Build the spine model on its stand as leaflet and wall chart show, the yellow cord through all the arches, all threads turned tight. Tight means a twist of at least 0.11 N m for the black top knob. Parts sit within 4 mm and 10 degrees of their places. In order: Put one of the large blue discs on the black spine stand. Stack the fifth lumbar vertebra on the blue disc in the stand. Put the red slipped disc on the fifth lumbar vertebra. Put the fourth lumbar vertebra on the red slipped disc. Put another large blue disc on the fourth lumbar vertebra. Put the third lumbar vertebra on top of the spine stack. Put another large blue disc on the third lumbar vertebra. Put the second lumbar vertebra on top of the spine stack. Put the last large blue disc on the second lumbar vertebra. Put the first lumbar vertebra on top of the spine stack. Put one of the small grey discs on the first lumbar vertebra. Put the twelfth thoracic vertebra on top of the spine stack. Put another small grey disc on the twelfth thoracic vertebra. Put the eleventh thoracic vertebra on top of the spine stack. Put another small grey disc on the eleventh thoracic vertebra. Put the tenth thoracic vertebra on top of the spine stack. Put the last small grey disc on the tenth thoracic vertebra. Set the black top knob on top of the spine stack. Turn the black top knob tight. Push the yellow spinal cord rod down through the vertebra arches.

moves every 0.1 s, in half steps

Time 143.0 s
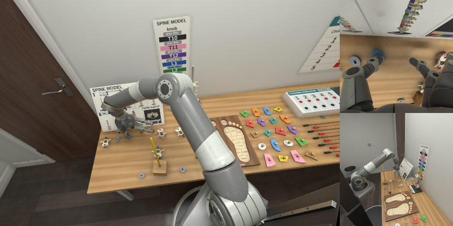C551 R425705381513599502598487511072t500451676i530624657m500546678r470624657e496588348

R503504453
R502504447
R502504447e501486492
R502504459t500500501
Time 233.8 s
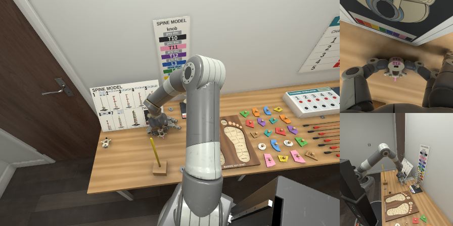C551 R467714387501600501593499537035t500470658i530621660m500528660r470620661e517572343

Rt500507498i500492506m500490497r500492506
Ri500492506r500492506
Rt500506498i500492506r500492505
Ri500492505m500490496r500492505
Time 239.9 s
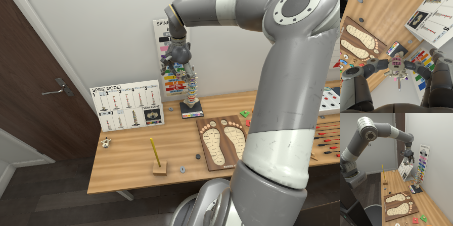C551 R502621409499600501428498569034t500470658i530594677m500528660r470594676e554533326

R532450554500432500500
R535454555500434498500
R537458557500434498500e486530526
R541464556502436500500
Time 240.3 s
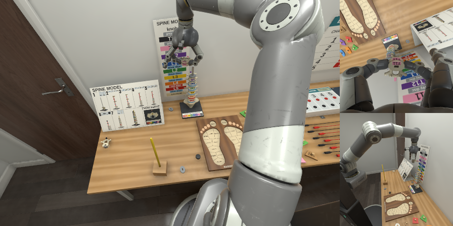C551 R508611419498600500405498531034t500470658i530594677m500528660r470594676e552537330

R545472554502442500500
R542478550500452498500
R531484544500464498500
R521492533502480498500
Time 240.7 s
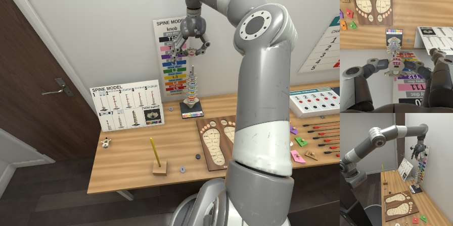C551 R518606431498600499400498492034t500470658i530594677m500528660r470594676e547544336

R515498518502492498500
R507498507
hold
hold
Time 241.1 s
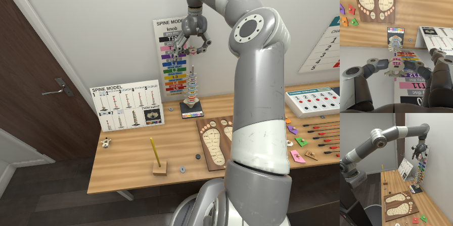C551 R519606433499600500400499490034t500470658i530594677m500528660r470594676e545546338

hold
hold
R500512498
R501526494
R503544491500498502500
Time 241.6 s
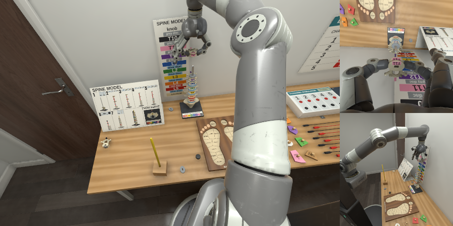C551 R519609432499600500400499491034t500470658i530594677m500528660r470594676e546546338

R503552491
R501550494e526512500
R500540498e521514503
R500526500
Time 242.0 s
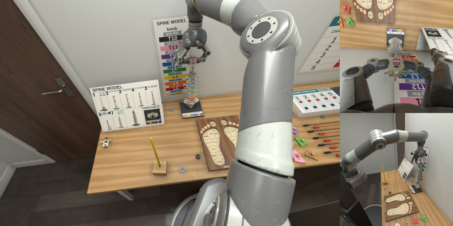C551 R520619431498600500401498490034t500470658i530594677m500528660r470594676e552548338

R500514498
R500508498
hold
hold
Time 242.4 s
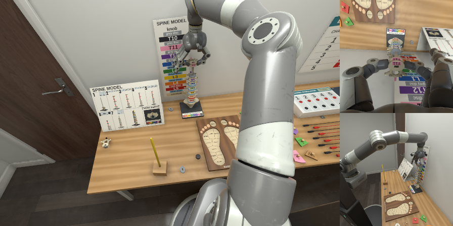C551 R520622431498600500401498490034t500470658i530594677m500528660r470594676e552549338

hold
R500508500
R500520500
R500538500
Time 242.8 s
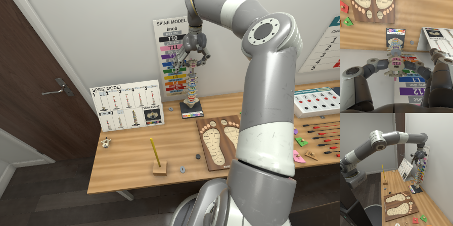C551 R520624431498600500401498490034t500470658i530594677m500528660r470594676e553549338

R500550500
R500552500
R500546500
R500534500
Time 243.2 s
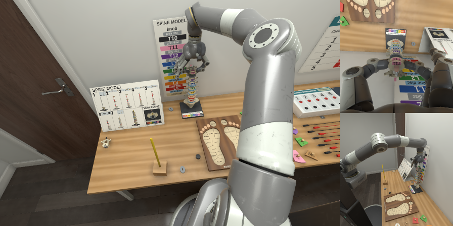C551 R520634431498600500401498490034t500470658i530594677m500528660r470594676e555553339

R500520502
R500508500
hold
hold
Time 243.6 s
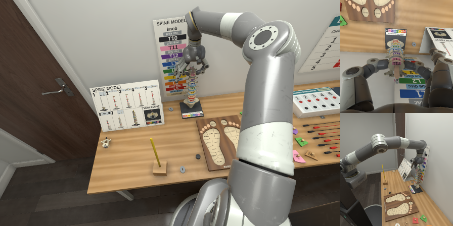C551 R520637431498600500401498490034t500470658i530594677m500528660r470594676e555554340

hold
Rt500504499m500492496
R500502500t500501500m500497499e504508501
Rt500499500m500501500
Rt500498500m500502500
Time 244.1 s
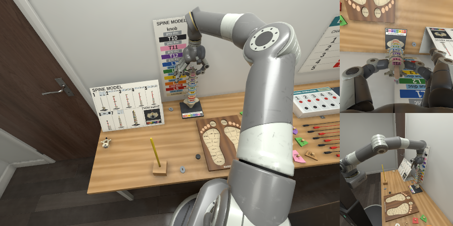C551 R520637431498600500401498490036t500470658i530594677m500529660r470594676e556555340

Rt500496500m500503500
Rt500496500m500504500
Rt500496500i500504498r500504498
Ri500516492r500516492
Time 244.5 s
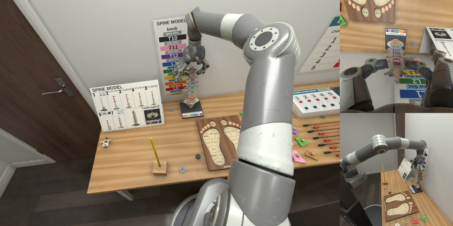C551 R520638431498600500401498490043t500466658i530595676m500532660r470595676e556555340

R498496500t500497501i500517491m500502501r500518490
R498484500t500495507i500520487m500510513r500521487
R500466498t500488517i500516488m500513518r500516489
R499436494500498500500t500489516r500511492
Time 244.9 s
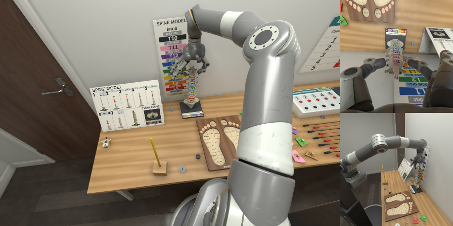C551 R519635431498600500401498490055t500462662i530614665m500540668r470615664e555553339

R498410488500496500500i500507494r500506495
R495412470500492500500
R493434453500488500500i500502498e519450463
R489472429498482500500r500501499e540456456
